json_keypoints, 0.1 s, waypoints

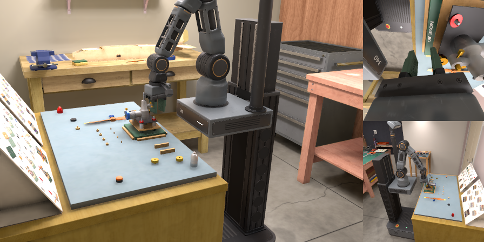R 321 11 97, 0 0 -100, 97 25 0, 31. Base. Camera 851 1285 550, -42 -84 -34, -90 44 2
{"arm": {"points": [320.5, 11.9, 216.9, 296.4, 5.1, 96.8, 345.8, 17.8, 97.0]}, "base": [0.0, 0.0, 0.000]}

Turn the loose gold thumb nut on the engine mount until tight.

{"arm": {"points": [328.4, -26.6, 216.9, 304.3, -32.5, 96.7, 353.7, -20.0, 97.0]}, "base": [0.0, 0.0, 0.001]}
